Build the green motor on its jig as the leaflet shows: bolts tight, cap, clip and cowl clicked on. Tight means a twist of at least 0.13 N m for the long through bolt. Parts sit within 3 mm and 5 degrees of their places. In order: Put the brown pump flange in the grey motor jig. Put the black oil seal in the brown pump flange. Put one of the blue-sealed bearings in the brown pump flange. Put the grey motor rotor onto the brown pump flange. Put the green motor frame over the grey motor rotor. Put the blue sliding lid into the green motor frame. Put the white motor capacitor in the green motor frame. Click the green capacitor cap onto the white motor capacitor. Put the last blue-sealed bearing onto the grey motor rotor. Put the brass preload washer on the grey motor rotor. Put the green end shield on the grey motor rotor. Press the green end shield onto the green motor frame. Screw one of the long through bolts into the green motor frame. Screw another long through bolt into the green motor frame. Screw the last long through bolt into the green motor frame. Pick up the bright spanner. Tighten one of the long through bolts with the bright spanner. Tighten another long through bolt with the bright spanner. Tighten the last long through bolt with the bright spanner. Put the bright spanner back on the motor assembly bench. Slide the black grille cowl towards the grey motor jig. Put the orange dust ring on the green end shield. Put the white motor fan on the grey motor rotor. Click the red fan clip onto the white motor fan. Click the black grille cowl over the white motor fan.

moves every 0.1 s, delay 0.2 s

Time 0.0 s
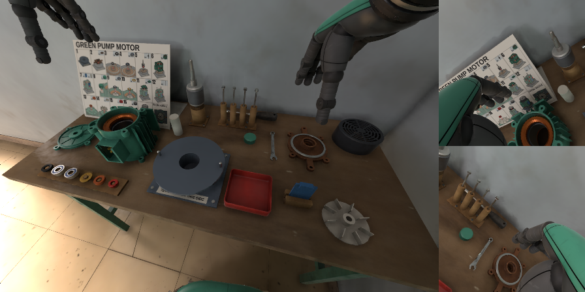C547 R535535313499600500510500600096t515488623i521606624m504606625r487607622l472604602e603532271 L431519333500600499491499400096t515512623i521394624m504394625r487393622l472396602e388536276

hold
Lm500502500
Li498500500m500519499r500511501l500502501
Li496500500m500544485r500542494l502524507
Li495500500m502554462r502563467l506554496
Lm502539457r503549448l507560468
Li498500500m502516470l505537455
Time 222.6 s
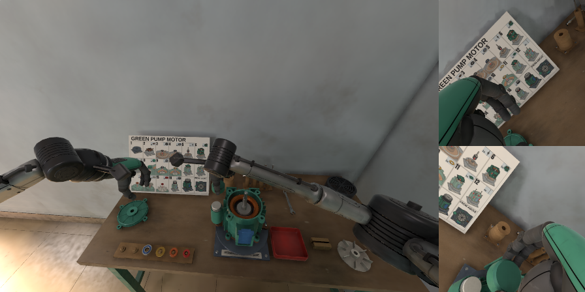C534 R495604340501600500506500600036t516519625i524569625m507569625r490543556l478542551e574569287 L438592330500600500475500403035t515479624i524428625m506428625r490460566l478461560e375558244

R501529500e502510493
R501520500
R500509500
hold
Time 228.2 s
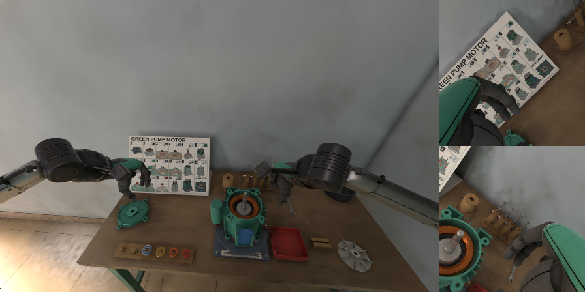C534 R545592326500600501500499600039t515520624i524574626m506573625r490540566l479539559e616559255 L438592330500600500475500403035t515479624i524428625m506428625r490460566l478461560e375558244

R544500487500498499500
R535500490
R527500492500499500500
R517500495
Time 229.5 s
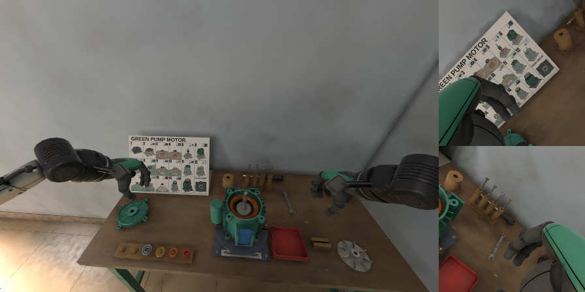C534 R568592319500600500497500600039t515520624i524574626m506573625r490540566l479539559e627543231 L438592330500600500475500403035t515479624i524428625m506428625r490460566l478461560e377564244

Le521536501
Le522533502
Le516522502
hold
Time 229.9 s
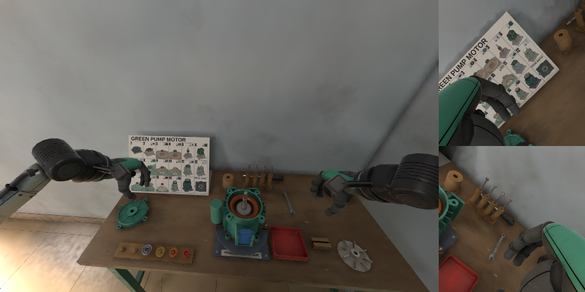C534 R568592319500600501497499600039t515520624i524574626m506573625r490540566l479539559e627543231 L438592329500600500475500403035t515479624i524428625m506428625r490460566l478461560e382575244

hold
L510511502500504500500t500503500i500497500m501497500
L521523504500509500500t500507500i500493500m501493500
L530534506500513500500
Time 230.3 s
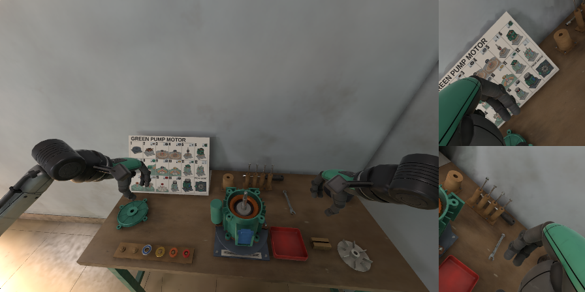C534 R568592319500600501497499600039t515520624i524574626m506573625r490540566l479539559e627544231 L439593330500600500474500404037t515479624i524428625m506427625r490460566l478461560e387581245

L531540506501514500500t500504500
L523546502501515500500
L509550497500516500500
L490549491500514499500
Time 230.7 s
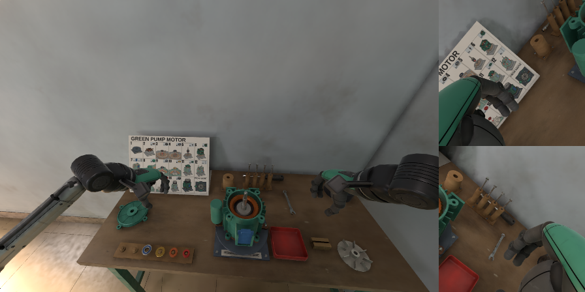C534 R568592319500600500497500600039t515520624i524574626m506573625r490540566l479539559e626544231 L450609332500600500456500410049t515485624i524421625m507421625r490460566l478461560e389584246

L475546486501512499500
L467543484501510500500
L465541483500509500500
L466539484500509500500
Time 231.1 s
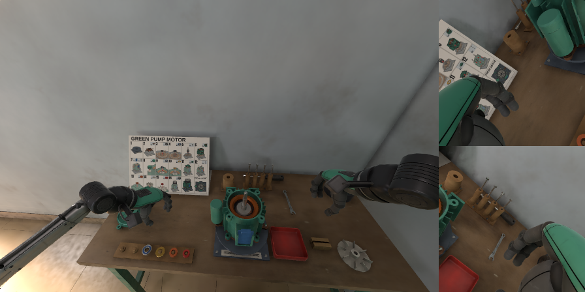C534 R568592319500600501497499600039t515520624i524574626m506573625r490540566l479539559e627543231 L445626328500600500442500419049t515485624i524421625m507421625r490460566l478461560e387582239

L468538485500508500500
L476537489500506500500
L484534493500504500500
L493529497
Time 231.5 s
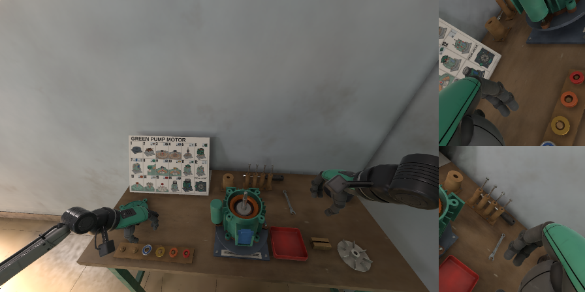C534 R568592319500600501497499600039t515520624i524574626m506573625r490540566l479539559e627543231 L431641321500600500433500426049t515485624i524421625m507421625r490460566l478461560e383577229

L498523499
L501513500
hold
L500500500
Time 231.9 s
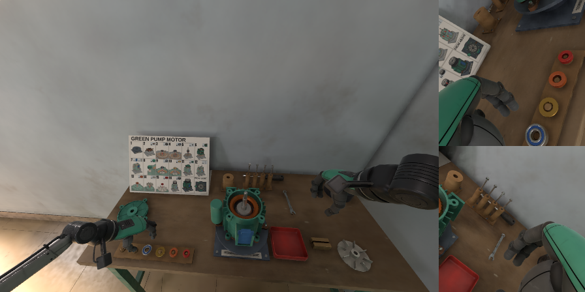C534 R568592319500600501497499600039t515520624i524574626m506573625r490540566l479539559e627543231 L428653320500600500431500428049t515485624i524421625m507421625r490460566l478461560e385579229

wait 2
L501513497
L502525495e510513498
L502530496
L502523499
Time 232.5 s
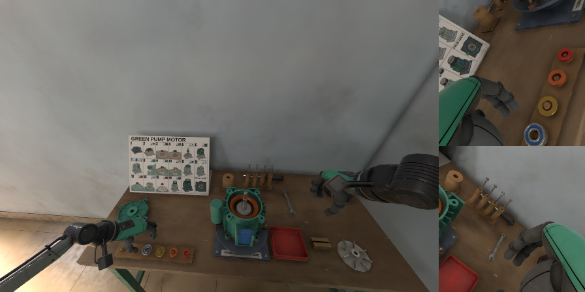C534 R568592319500600501497499600039t515520624i524574626m506573625r490540566l479539559e627544231 L429656319500600500431500428049t515485624i524421625m507421625r490460566l478461560e387581229

L501514500
hold
L499500500
hold
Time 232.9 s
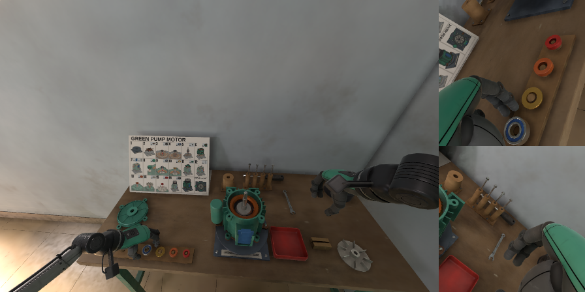C534 R568592319500600501497499600039t515520624i524574626m506573625r490540566l479539559e627543231 L429664319500600500431500428049t515485624i524421625m507421625r490460566l478461560e389585229

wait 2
Lt500496500i500503500m500503500
Lt500494500i500505500m500505500
hold
Lt500496500i500505500m500505500
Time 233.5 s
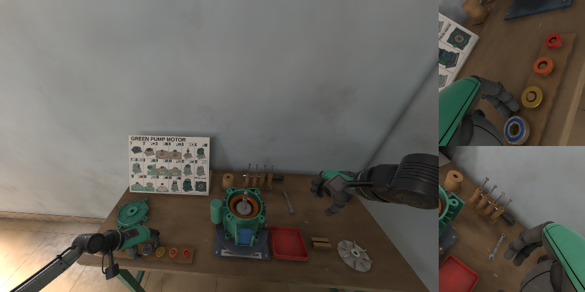C534 R568592319500600501497499600039t515520624i524574626m506573625r490540566l479539559e627543231 L429664319500600500431500428043t515482624i524424625m507424625r490460566l478461560e389584229

Lt500496500i500504500m500505500
Li500504500m500505500
Lt500496500i500504500m500505500
Lt500496500i500504500m500505500
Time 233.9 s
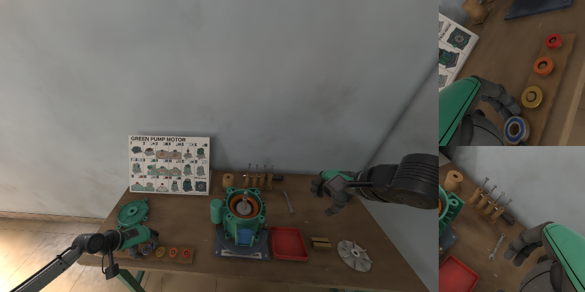C534 R568592319500600501497499600039t515520624i524574626m506573625r490540566l479539559e627543231 L429664319500600500431500428033t515477624i524429625m507430625r490460566l478461560e389584229

Lt500501500i500504500m499500500
Lt500497499i500501500m500502499
Lt501490498i499503499m500505498r500500498l501500499
Lt501483496i499505498m500507497r500500497l501500497
Lt501487497i499505499m499506498r500500497
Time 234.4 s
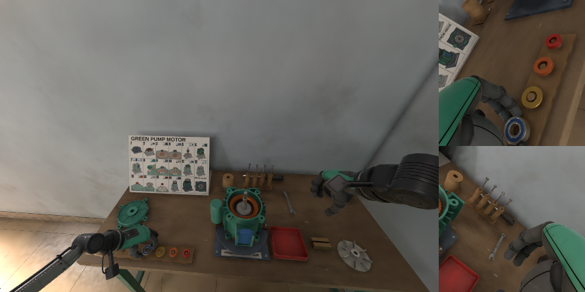C534 R568592319500600501497499600039t515520624i524574626m506573625r490540566l479539559e627543231 L429664319500600500431500428031t515478624i524432625m506431625r490460566l478461560e389584229

Lr500500497l501500497
Lm500507498r500500497
Lt501488497i499506498r500500497l500500498
Lr500500497l500500498
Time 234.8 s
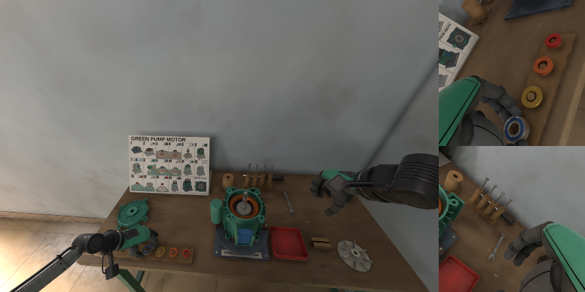C534 R568592319500600501497499600039t515520624i524574626m506573625r490540566l479539559e627543231 L429664319500600500431500428028t515475624i523432625m506432625r490460562l479461556e389584229

Lt501487497l500500498
Lr500499497l500499498
Ll500499498
hold
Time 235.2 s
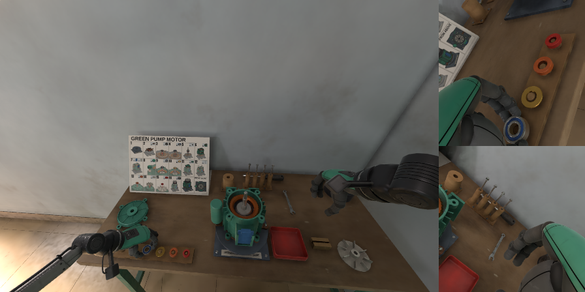C534 R568592319500600501497499600039t515520624i524574626m506573625r490540566l479539559e627543231 L429664319500600500431500428028t515475624i523432625m506432625r490460559l479460553e389584229

hold
L501489500r500498499l500499499
L504477501
L515467503500497500500
